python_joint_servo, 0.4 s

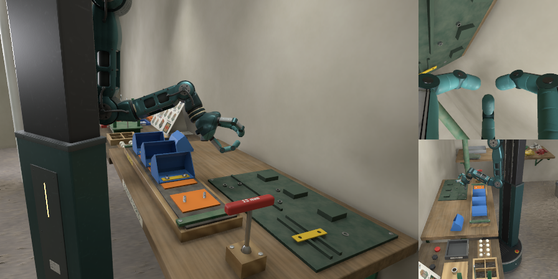R joints 55 -11 123 -21 -82 0, 253 -380 1028, 33 -89 -31, 42 -16 89, 25, tips 0 -21 136, 18 10 136, -18 10 136. Torso joints 805. Base. Camera -544 -682 1242, 85 45 -26, 48 -88 4
arm.servo_j([0.966, -0.194, 2.145, -0.360, -1.438, 0.006])
arm.gripper.move(0.025)
arm.move_thumb(0.000, -0.021, 0.136)
arm.move_index(0.018, 0.010, 0.136)
arm.move_middle(-0.018, 0.010, 0.136)
torso.move(0.805)
base.move(0.000, 0.000, 0.000)

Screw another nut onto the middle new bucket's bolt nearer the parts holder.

arm.servo_j([0.972, -0.180, 2.185, -0.523, -1.437, -0.750])
arm.move_middle(-0.018, 0.011, 0.137)
